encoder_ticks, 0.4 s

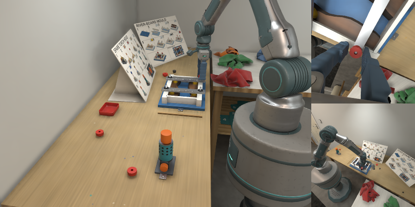R joints 61 33 107 0 40 111, 283 -461 77, -1 0 -100, 14 -99 -1, 38. Torso joints 165. Base. Camera 355 831 598, 12 -87 -48, -99 -13 0
2744,2424,3267,2043,2504,3314,38,165,0,0,2048

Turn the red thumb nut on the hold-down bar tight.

2724,2423,3271,2042,2500,2740,38,165,0,0,2048
